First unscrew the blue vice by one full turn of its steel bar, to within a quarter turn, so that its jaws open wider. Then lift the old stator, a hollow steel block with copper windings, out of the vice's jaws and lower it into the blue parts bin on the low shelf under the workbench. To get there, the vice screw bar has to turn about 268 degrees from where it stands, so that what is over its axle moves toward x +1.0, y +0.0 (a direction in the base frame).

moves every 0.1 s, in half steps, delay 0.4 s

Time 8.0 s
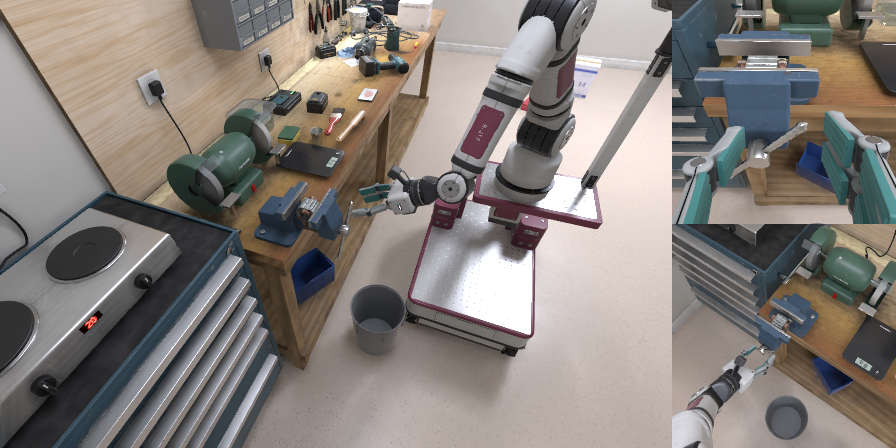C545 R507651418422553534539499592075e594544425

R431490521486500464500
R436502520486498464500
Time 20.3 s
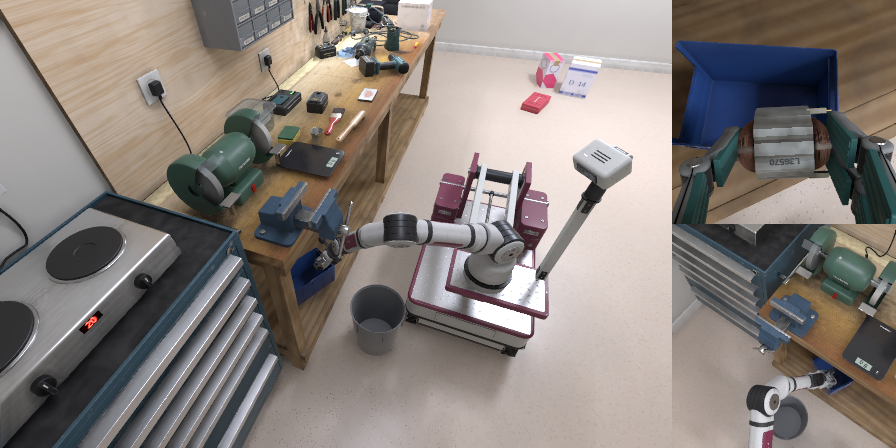C545 R469803493463584539573500569066e537686425

R469568519492496492500
R488574507492498492500
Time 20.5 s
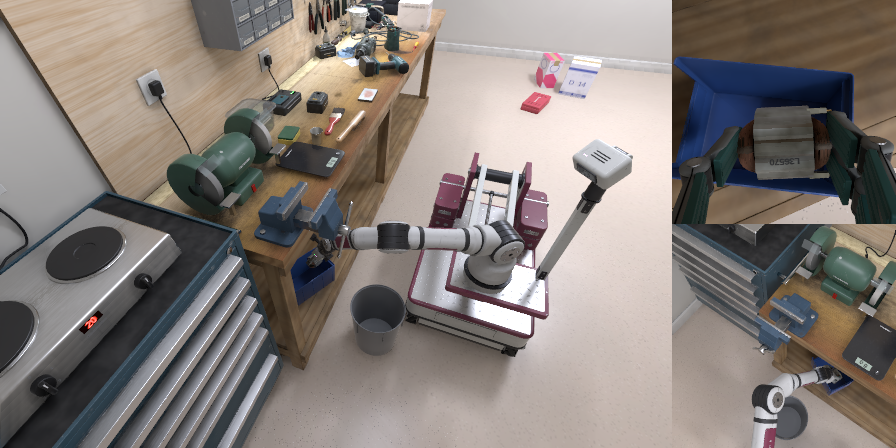C545 R460807499463586536570500572066e533697428

R498576501492500492500
R500564502493500494500
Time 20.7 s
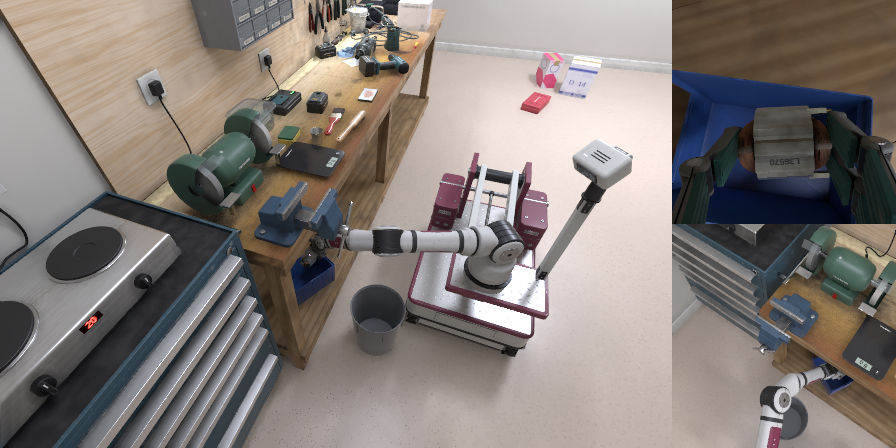C545 R452813504464587533567500574066e531708434

R500552500495500495500
R500544498495500497500
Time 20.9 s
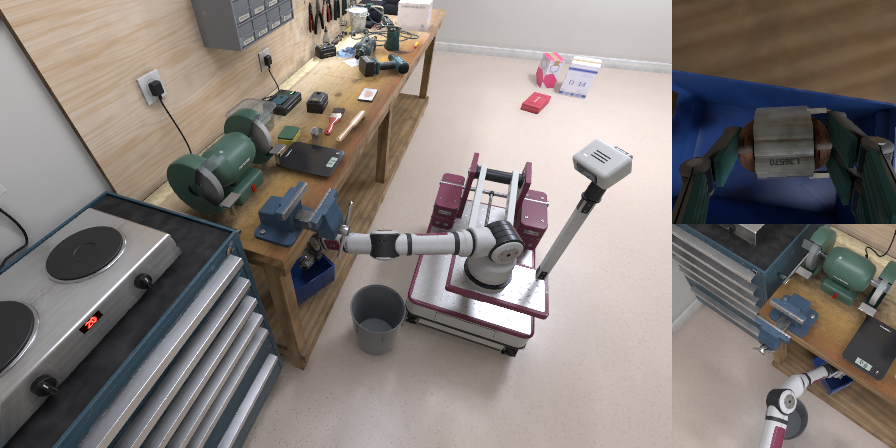C545 R450821506467590529566500575066e529719439

R502538500497500497500
R502526500
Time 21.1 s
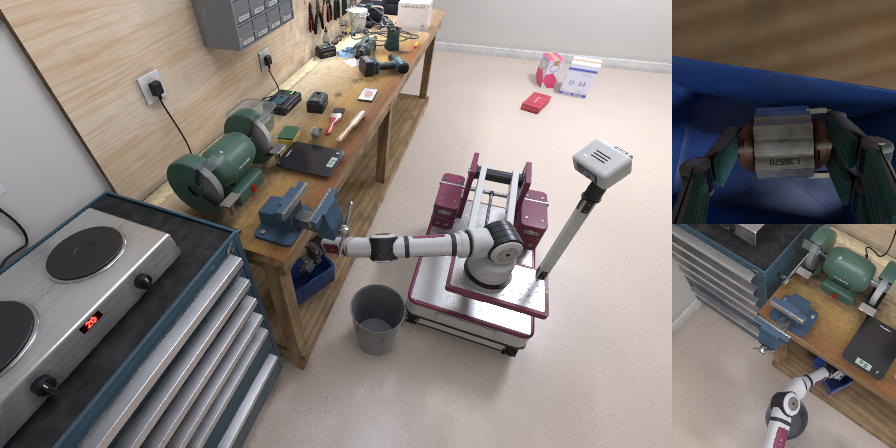C545 R450830506470592527567500575066e530728443

R502516500
R500504500
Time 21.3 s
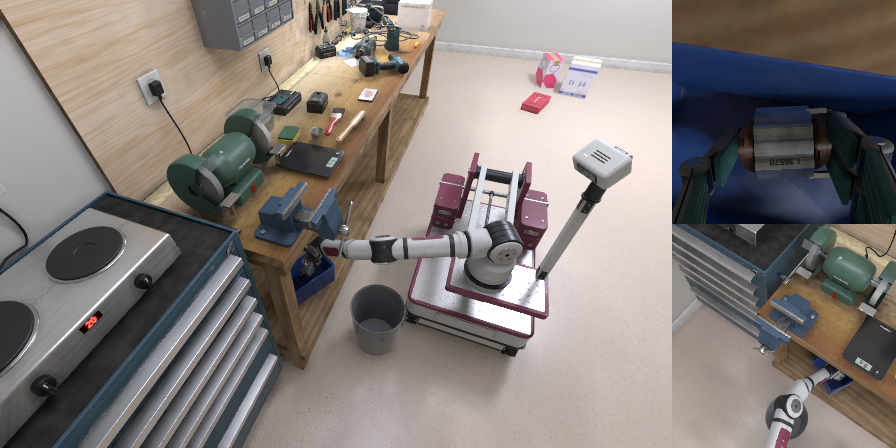C545 R450836506472593525567500575066e530734447

hold
hold
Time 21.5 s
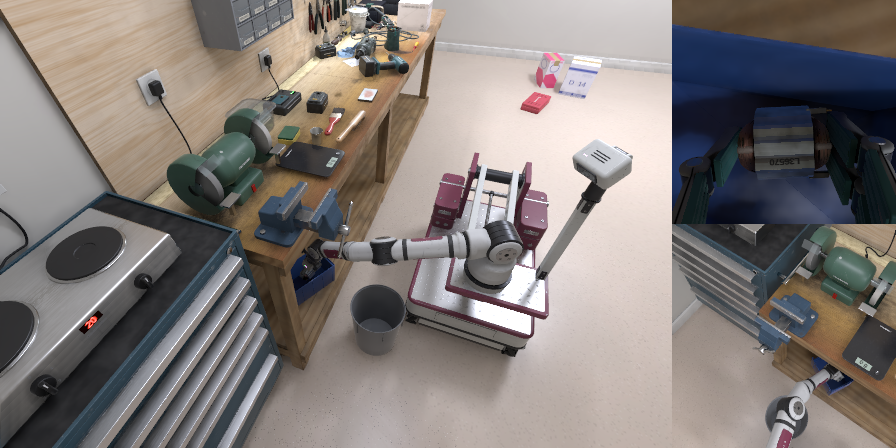C545 R450841506473593524567500575066e531740450

hold
hold
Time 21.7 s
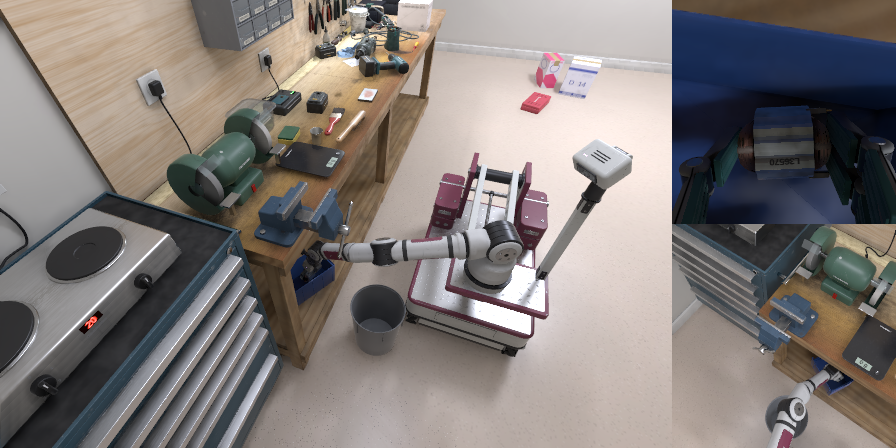C545 R450843506473593524567500575066e532742451

hold
hold
R498492500
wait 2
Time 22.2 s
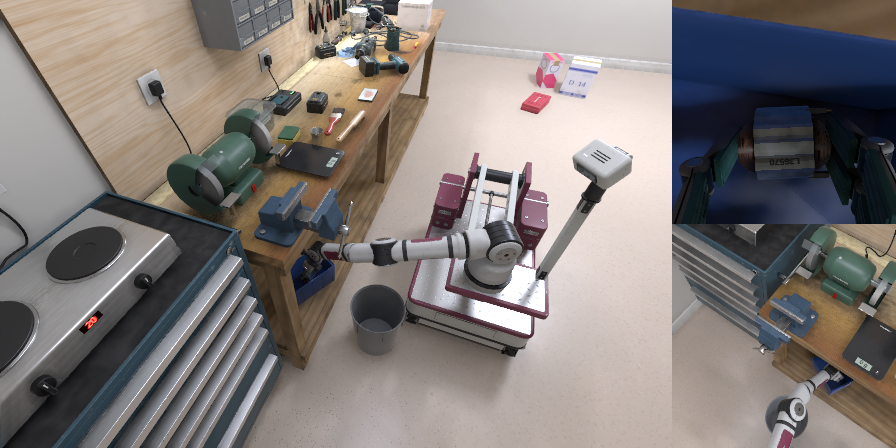C545 R450843506473593524566500575066e532743451

hold
R502496500498500500518
hold
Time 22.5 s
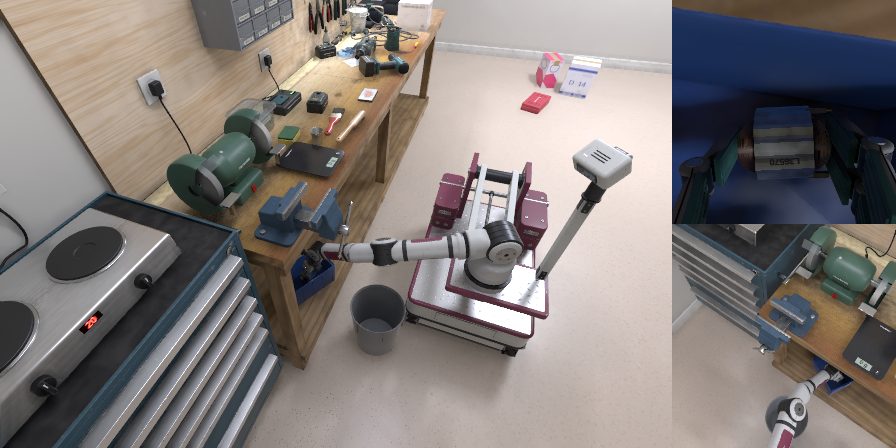C545 R450843506473593524566500575066e532743451

R502496500500500500500
hold
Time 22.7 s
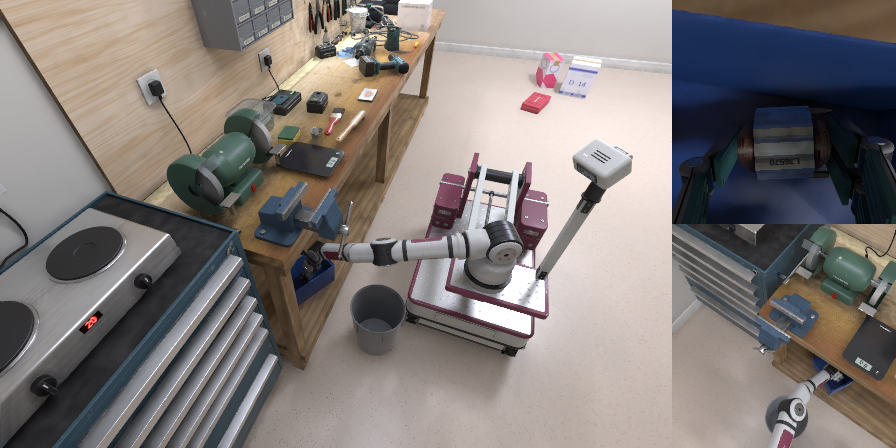C545 R450843506473593524566500575066e532743451

R500484500
R500460500501500502500
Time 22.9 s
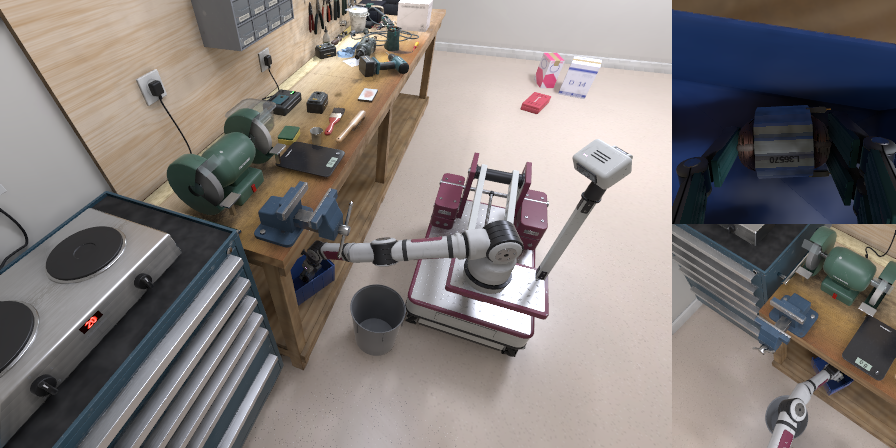C545 R450843506473594523566500575075e532743452

R500440500505500505500
R502430500506500508500
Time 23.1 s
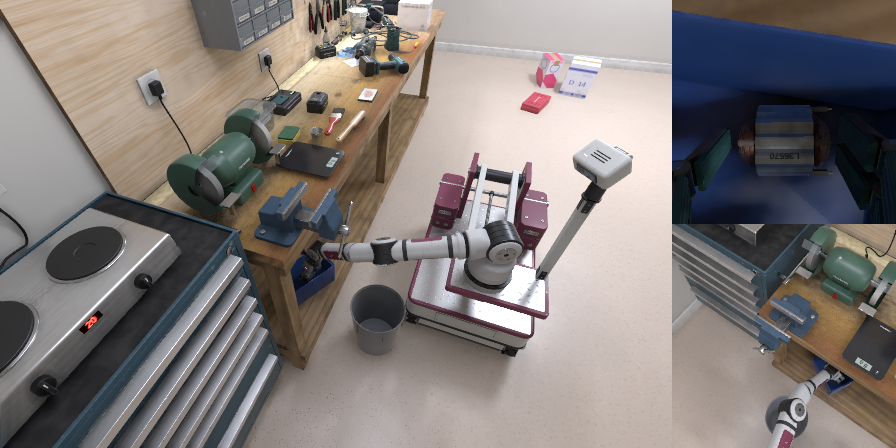C545 R450843506473593523566500575084e532743452

R505420497508500510536e490414455
R512406494513502513500e496398448
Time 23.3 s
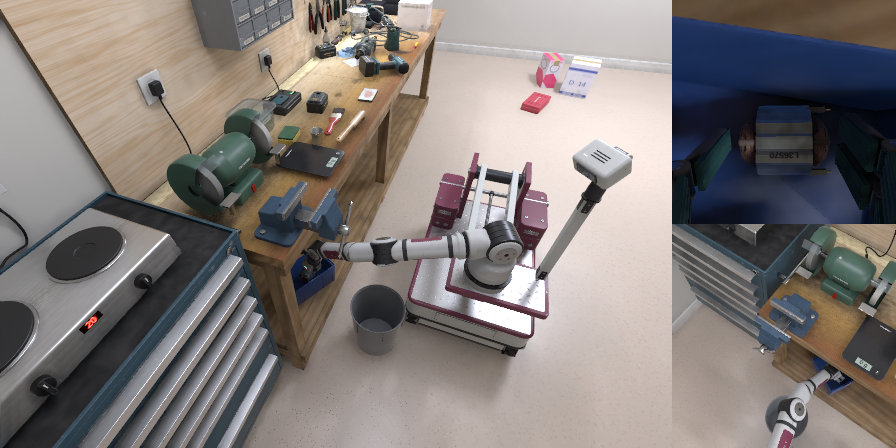C545 R449841506473593524566500575084e532742451

R529406482513504513500
R553420467510506510500
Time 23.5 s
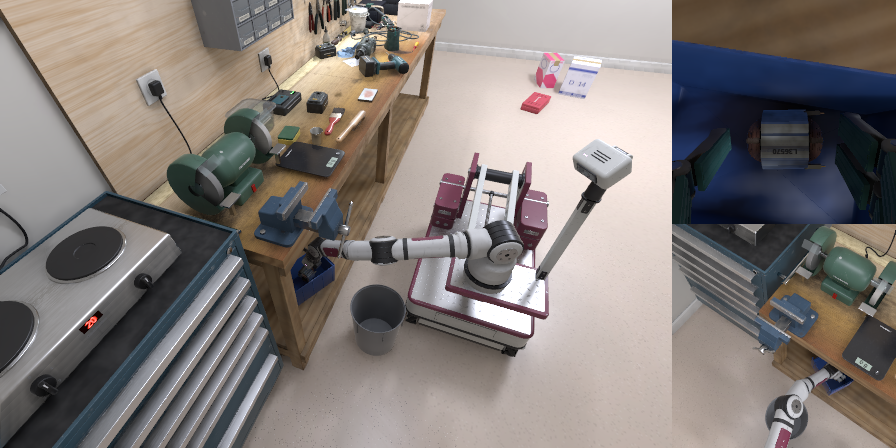C545 R449834506471592526566500575084e531736447

R568434456507508506500
R575442452505510503500
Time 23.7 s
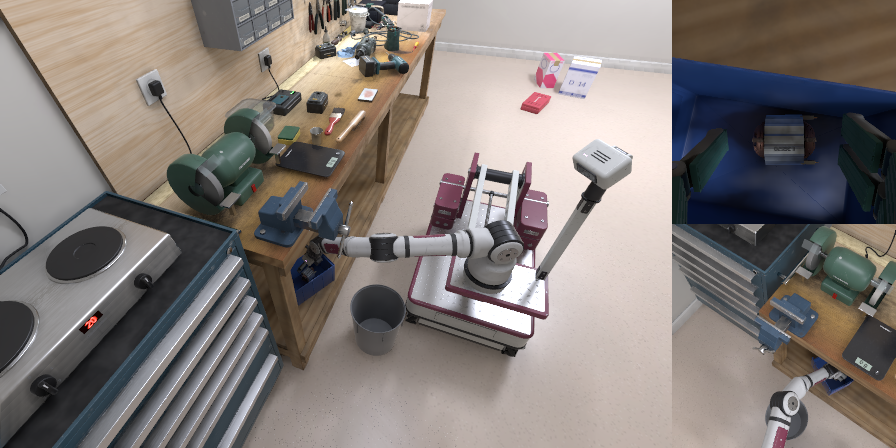C545 R450825505466590529566501575096e530726443

R570452457503510503500
R555462467502508500500
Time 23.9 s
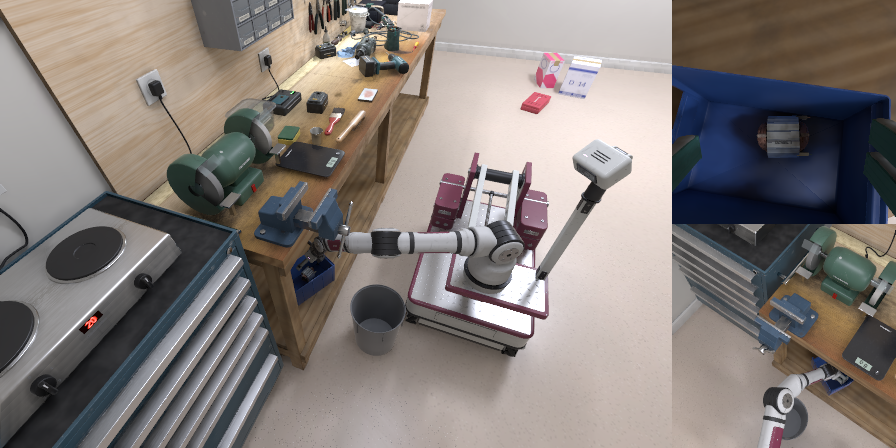C545 R454815503462586534567501574120e530713436

R533476481
R516490491500502500500
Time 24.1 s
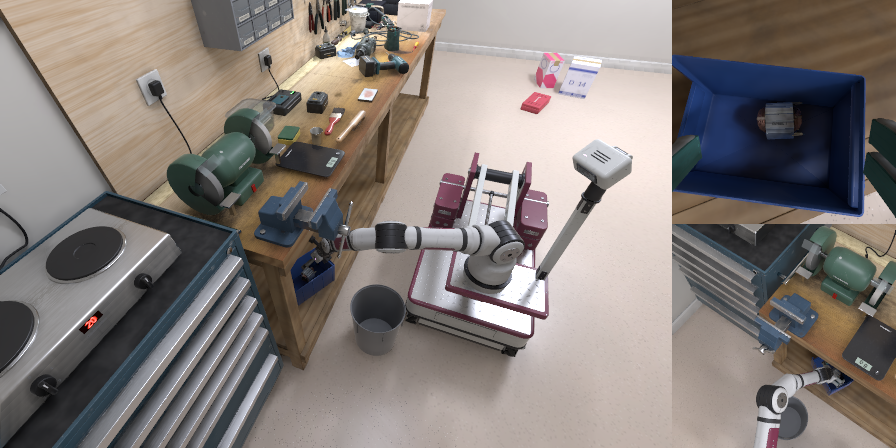C545 R461809498462585537570500572120e532701431

hold
hold
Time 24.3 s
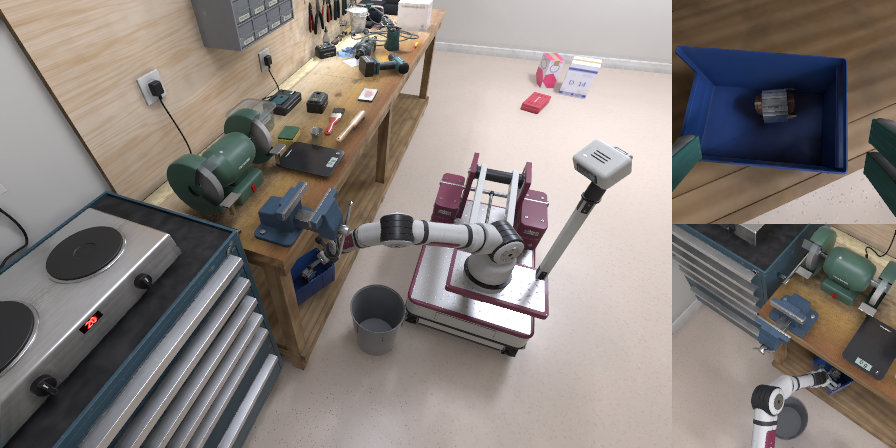C545 R468804493462584540572500569120e535690428

hold
hold
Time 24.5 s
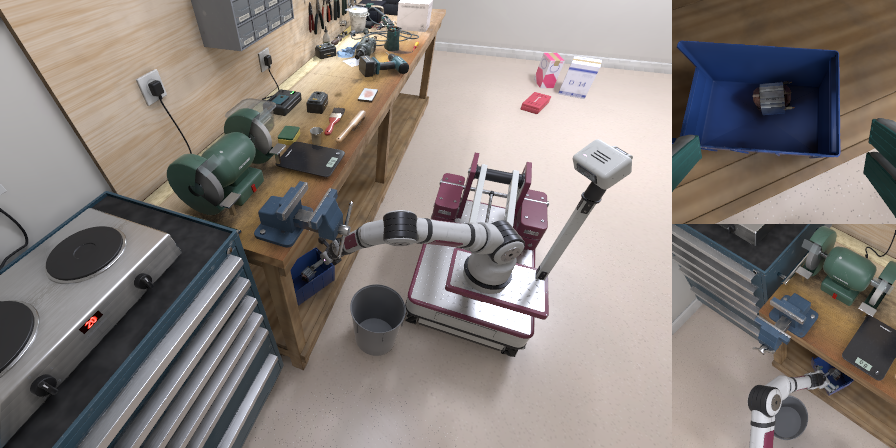C545 R471802491462584540573500569120e537686426

hold
R501496504
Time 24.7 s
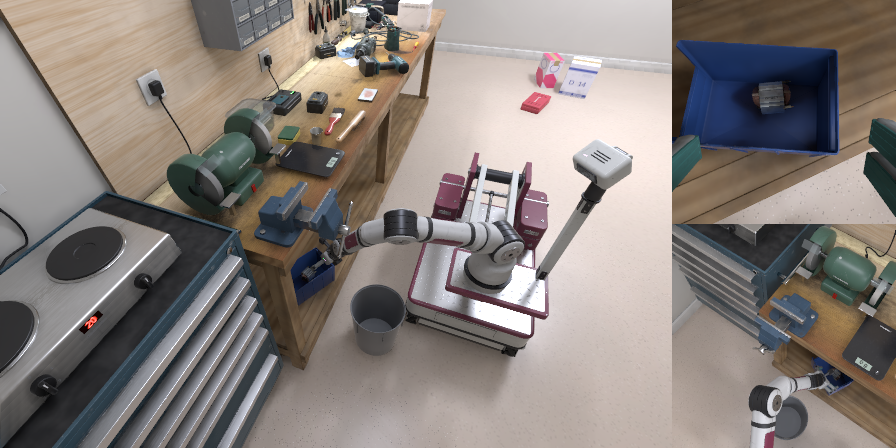C545 R471802491462583540573500568120e538685427

hold
hold
R500496500
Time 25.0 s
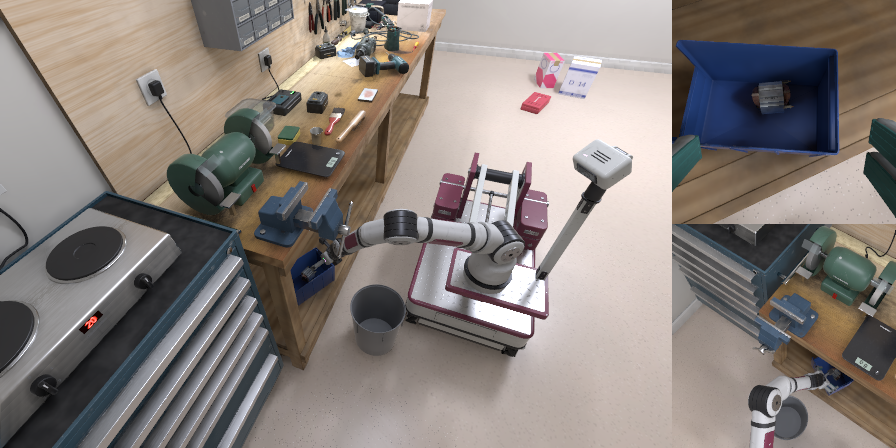C545 R471802491463584540573500568120e538685427

hold
hold
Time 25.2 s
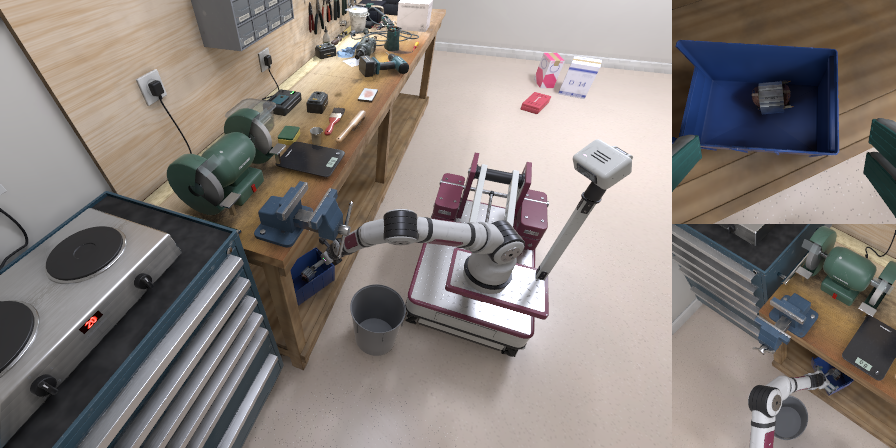C545 R471802491463584540573500568120e538685427

hold
hold
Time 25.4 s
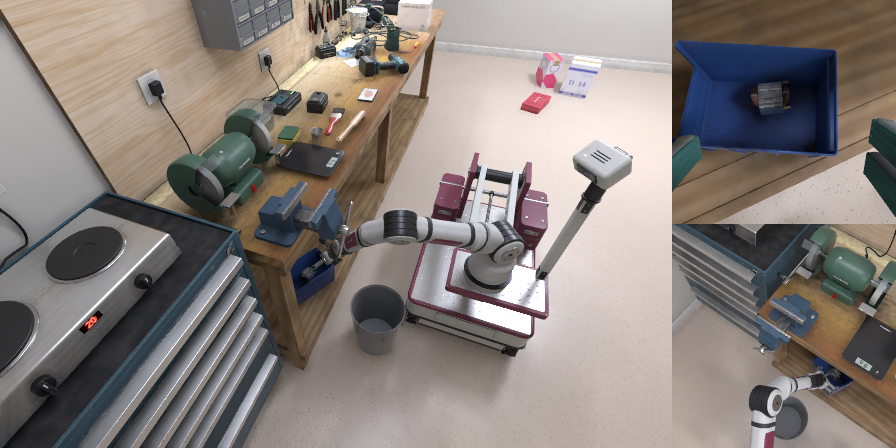C545 R471802492463584540573500568120e538685427

hold
hold
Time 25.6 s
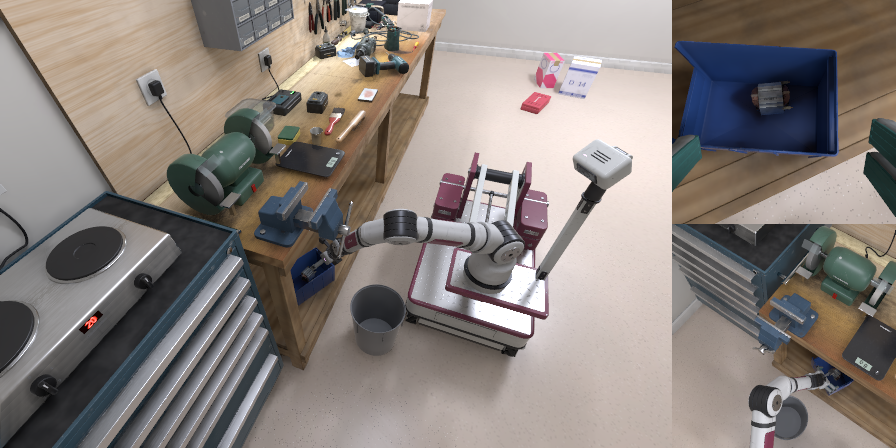C545 R471802492463584540573500568120e537685427

hold
hold
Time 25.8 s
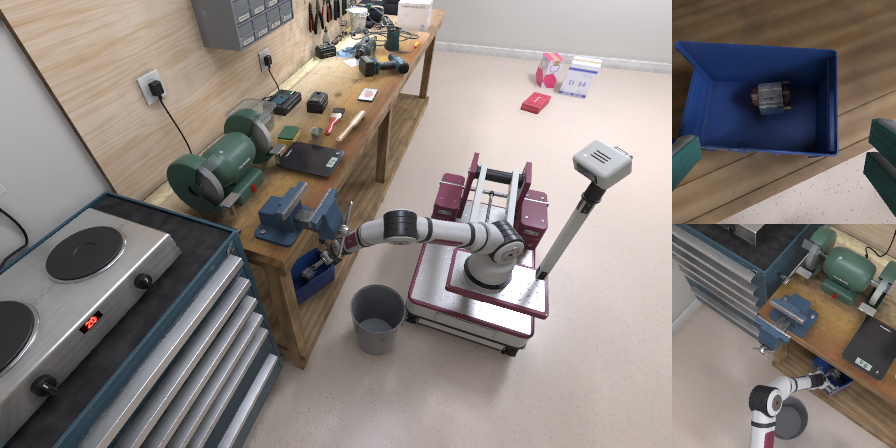C545 R471802492463584540573500568120e537685427

hold
hold
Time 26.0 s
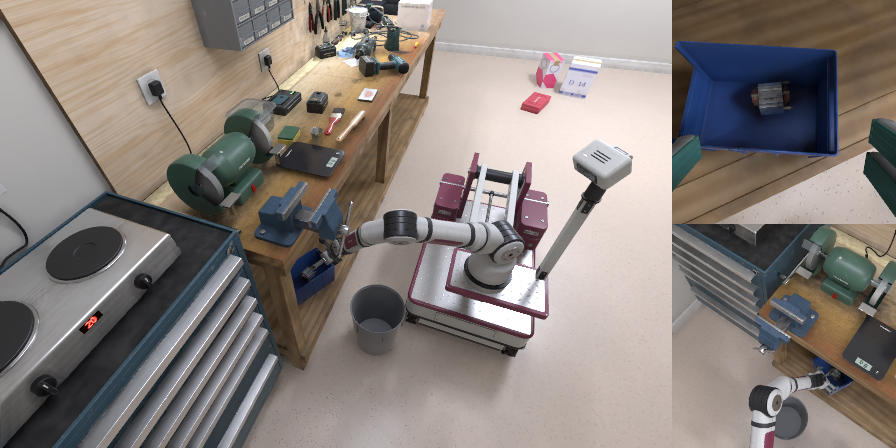C545 R471802492463584540573500568120e537685427

done
